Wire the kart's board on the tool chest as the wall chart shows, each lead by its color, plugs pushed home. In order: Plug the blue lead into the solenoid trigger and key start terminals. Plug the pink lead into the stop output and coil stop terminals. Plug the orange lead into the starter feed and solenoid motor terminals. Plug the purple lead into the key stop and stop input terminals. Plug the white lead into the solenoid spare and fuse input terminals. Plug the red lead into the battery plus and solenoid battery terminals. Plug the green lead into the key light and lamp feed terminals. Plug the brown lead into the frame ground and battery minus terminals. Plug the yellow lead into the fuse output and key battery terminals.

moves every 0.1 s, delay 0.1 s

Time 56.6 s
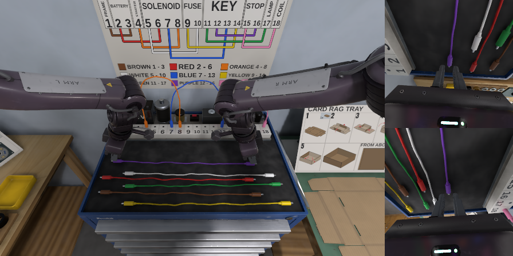C547 R555640341537593499502500600018e575536299 L435640343463593501497500400018e418538295 E500546

hold
R500500499
R499501499 L499500499
hold
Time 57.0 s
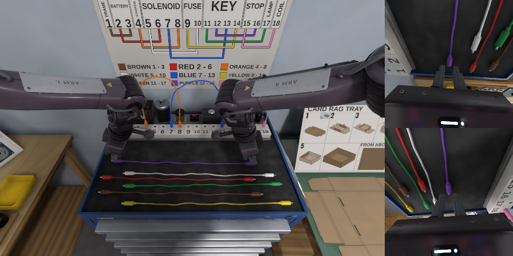C547 R555640341537593499502500600018e575536299 L435640344463593502497500400018e418538295 E500546

R499500498
hold
hold
hold
R500505499 L501505498
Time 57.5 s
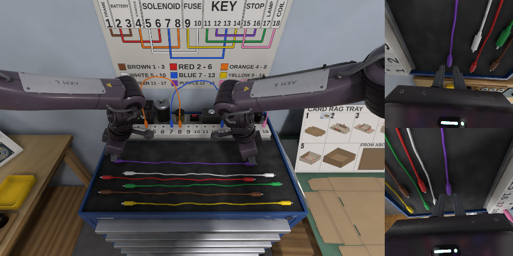C547 R555641341537593499502500600018e575536299 L434640344463593502497500400018e418538296 E500546

R499511499 L501511498500499500500
R500513499 L500513498
R500511499 L500511499
R500509498 L501509499
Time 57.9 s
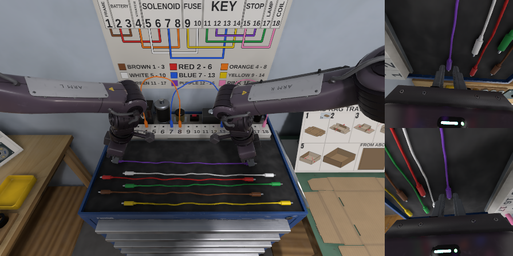C547 R555645341537593499502500600018e574539300 L435645343463593501498500400018e419541297 E500546

R500506498 L501506498
R501504498 L500504498
R501503498 L500503499
hold
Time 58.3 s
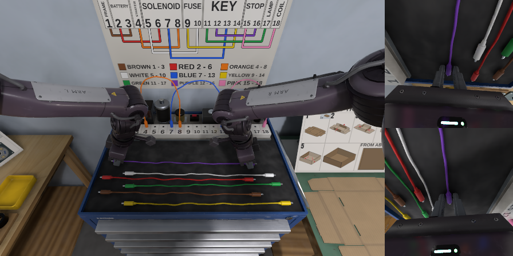C547 R554648341537593499502500600018e573541301 L435648343463593501498500400018e419542297 E500546

R501502499
hold
R501502499500500500482 L500501499500500500482
hold
hold
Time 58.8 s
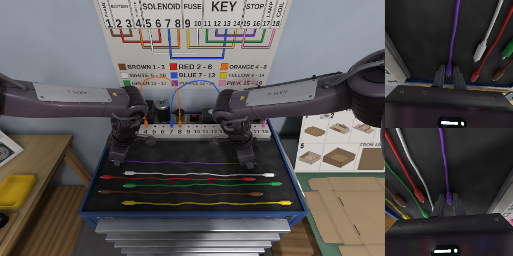C547 R554648341537593499502500600018e573541301 L435648344463593501498500400018e420542298 E500546

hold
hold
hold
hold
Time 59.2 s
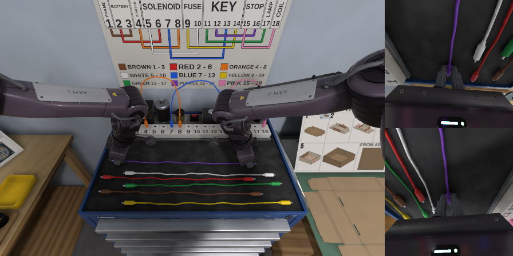C547 R554648341538593499502500600011e573541301 L435648344463593501498500400011e420542298 E500546

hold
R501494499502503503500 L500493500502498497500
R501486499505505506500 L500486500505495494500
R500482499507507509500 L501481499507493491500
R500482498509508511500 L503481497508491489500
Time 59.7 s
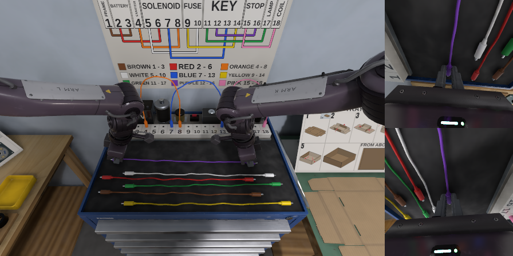C547 R555645340534594501506497600011e578539299 L435645343467594503501504400011e416540295 E500546

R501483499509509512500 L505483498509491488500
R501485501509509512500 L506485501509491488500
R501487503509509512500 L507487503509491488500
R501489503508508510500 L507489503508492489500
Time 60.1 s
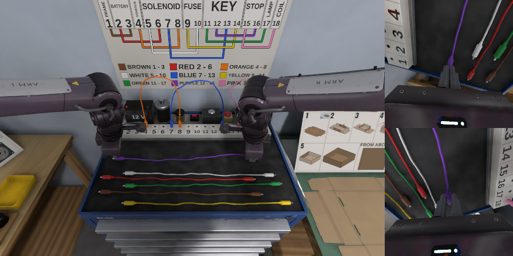C547 R555637342516598512523484596011e596535291 L437637344485598514519517403000e400538285 E500546

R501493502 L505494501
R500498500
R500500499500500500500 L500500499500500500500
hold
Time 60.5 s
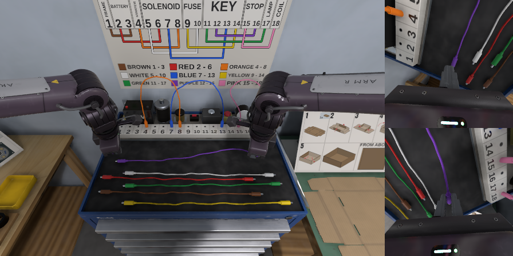C547 R555635343510598517529481594011e600535288 L438635345491598518525520405000e397538283 E500546

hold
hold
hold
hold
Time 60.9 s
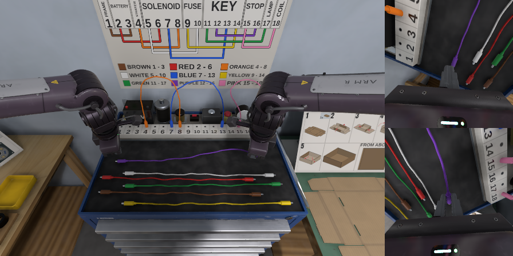C547 R555635342510598517529481594011e600535288 L438635345491598518525520405000e397538283 E500546

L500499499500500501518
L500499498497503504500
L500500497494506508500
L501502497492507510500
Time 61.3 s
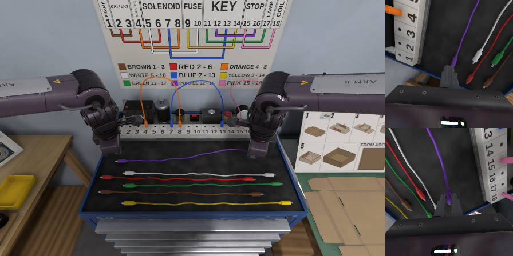C547 R555635342510598517529481594011e600535288 L438635345487598516521518404000e401537286 E500546

L501505497492507511500
L501507497492507511500
L501507497492507510500
L500506496492507510500
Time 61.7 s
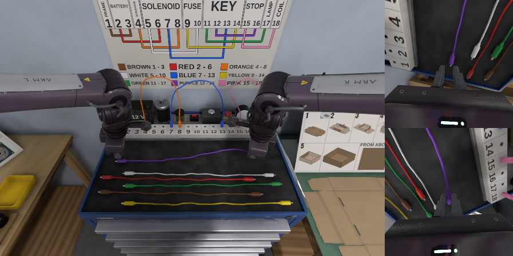C547 R555635342510598517529481594011e600535288 L438637344475596507510509401018e410537292 E500546

L499505496493507510500e532500514
L500502498496504506500
hold
hold
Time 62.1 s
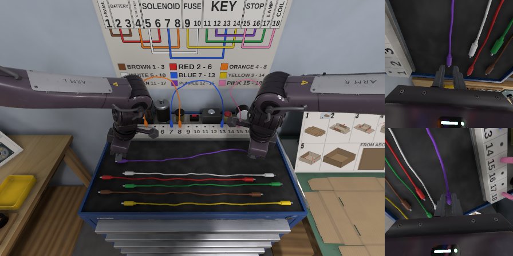C547 R555635342510598517529481594011e599535288 L438640343463593500500500400018e421537297 E500546

hold
hold
hold
L499499499
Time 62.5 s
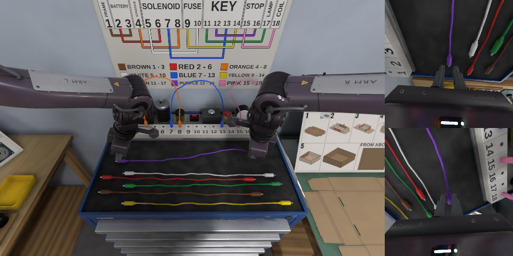C547 R555635342510598517529481594011e600535288 L438640343463593500500500400018e421537297 E500546

hold
L499500498
hold
hold
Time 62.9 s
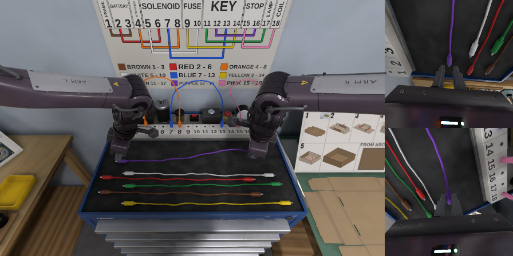C547 R555635342510598517529481594011e600535288 L438640343463593500500500400018e421537297 E500546

hold
L500506499500497500500
L501513499500495500500
L501514499
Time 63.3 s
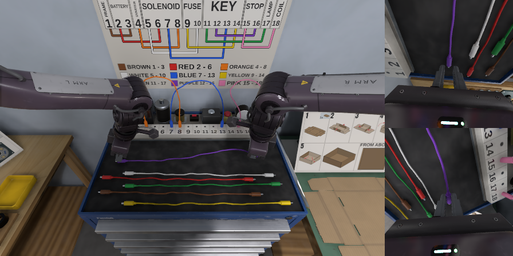C547 R555635342510598517529481594011e600535288 L438643343463593498504500400018e422540298 E500546

L500511499500499500500
L500508498
L500507498
L500505498
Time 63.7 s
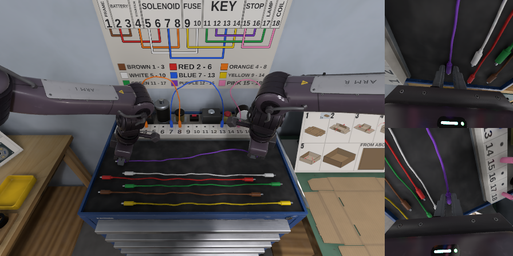C547 R555635342510598517529481594011e600535288 L438647343463593498505500400018e423542298 E500546

L499503499
hold
hold
L499501499500500500482
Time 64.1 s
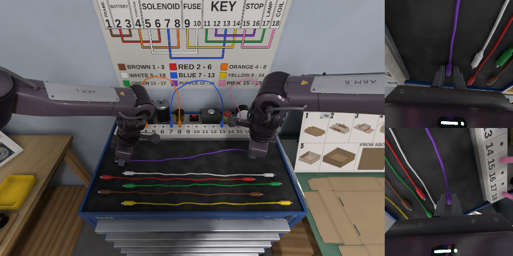C547 R555635342510598517529481594011e599535288 L438648343463593498505500400018e423543299 E500546

hold
hold
hold
hold
hold
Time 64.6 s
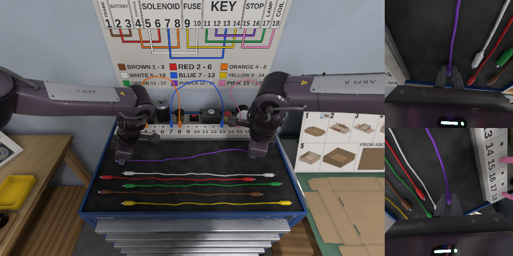C547 R555635342510598517529481594011e599535288 L438648344463593498505500400011e423543299 E500546

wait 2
R499497499 L500493498503498497500
R499495499 L500484498505495493500
R499493499 L500480499508493490500
R500493499 L500482499509491489500
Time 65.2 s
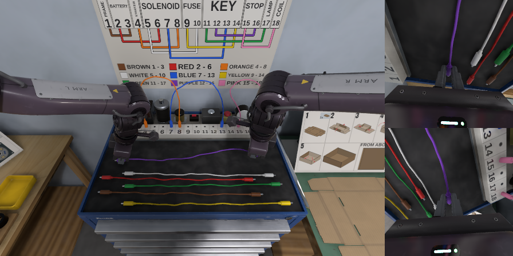C547 R555634342510598517529481594011e600534287 L438644343469595501510505401011e414539294 E500546

R501493500 L501484500510490488500
R502494502501501501500 L502485502510491487500
R503494503503503504500 L506486503510491487500
R504495504505505507500 L509487504510491488500
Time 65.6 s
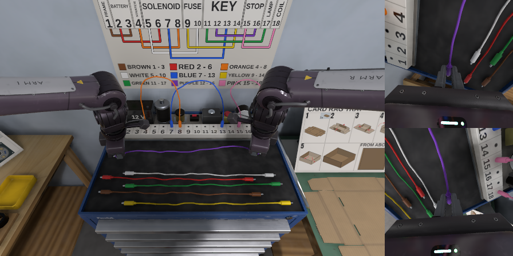C547 R555632343509598518530480593011e602534286 L440637344486598513526516405011e401538285 E500546

R505495505508507510500 L513488504510491488500
R505495505509509511500 L516489505510491487500
R506495507510509512500 L519491506510491488500
R505495508510509512500 L521492507510491488500
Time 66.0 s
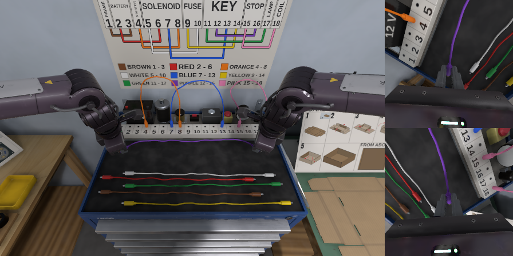C547 R557629346497596529544475586011e612537278 L445632347502596527543524413011e393540279 E500546

R505496509510509513500 L523493508510491487500
R505497511510509513500 L525493510510491487500e497505498
R505497512510509512500 L526494511510491487500
R505496512510509512500 L528494512510491488500
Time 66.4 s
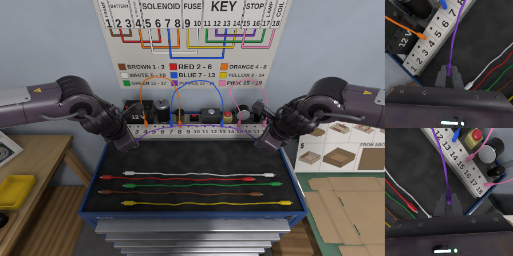C547 R559628351484588544561473575011e621543269 L456629352514589542560526424011e391543277 E500546

R504496513510509512500 L530496512510490488500
R504497514510509512500 L534496513510491487500
R503498514510509512500 L539497513511491487500
R501498515510509512500 L544497514511491488500
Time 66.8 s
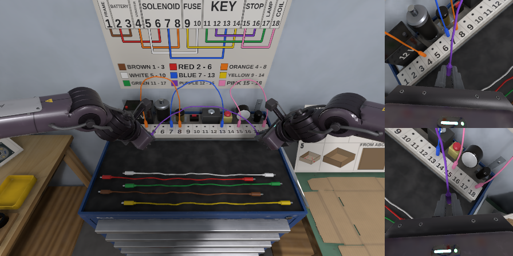C547 R561627358477577559575476561011e626549263 L470628358523578558575524438011e394548282 E500546

R500499515510509512500 L548498514510491488500e527512526
R499500515510509513500 L551499515510491487500e531514525
R498500515510509513500 L552500515511491488500e536518525
R496500516510509512500e496508508 L552500515511491488500e540521523
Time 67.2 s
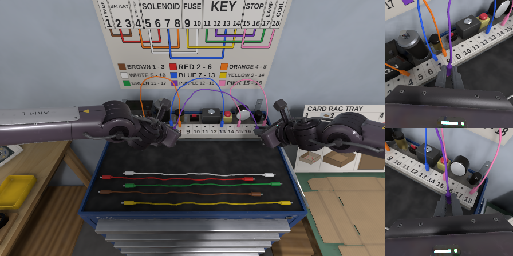C547 R561627364473564572585482549011e627552261 L489627364527566571585518451011e403552290 E500546

R494500515510509512500 L551500515510491487500e541521522
R494501515510509512500 L549501515510491487500
R494502514510509512500 L546502514511491488500
R494502515509509511500 L540503514510491489500
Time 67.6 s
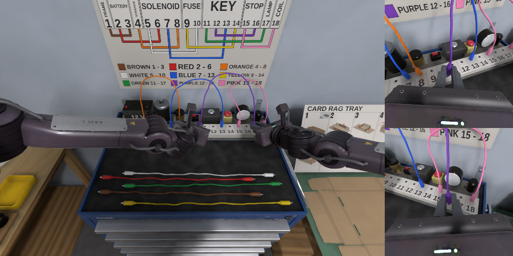C547 R559628372474546585594494532011e624558266 L514628372526546585594506468011e425563300 E500546

R495503514506505507500 L525504513507495493500
R496504513 L510505513
R497505512 L501505513
R497505511 L498505511
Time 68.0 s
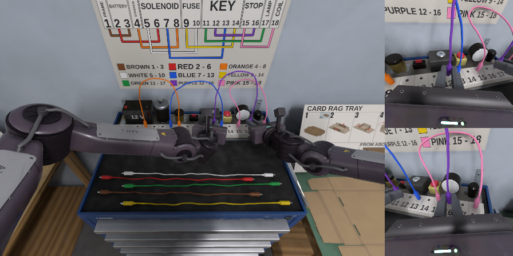C547 R558630378475537589596501526011e620561270 L523630378524537590597500474011e434566302 E500546

R499503506 L498503507
hold
L500499498
hold
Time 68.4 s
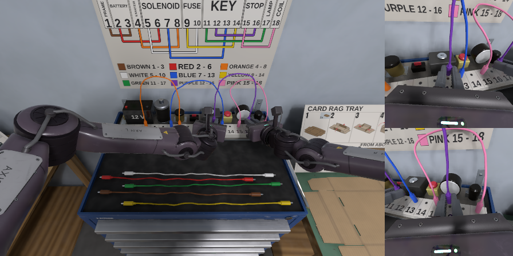C547 R558631381475538589596501526011e619563272 L524632381524537590597500474011e436567302 E500546

hold
hold
R498498499
R497498499 L497499499
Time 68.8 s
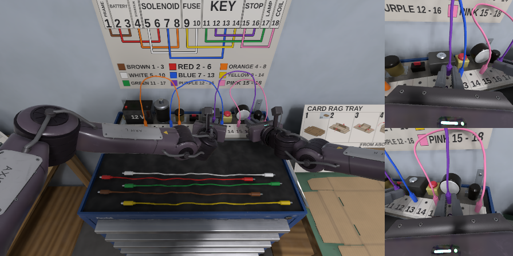C547 R558631381475538589596500526011e619562272 L524632381524537590596500474011e436567302 E500546

hold
hold
L499499499
hold
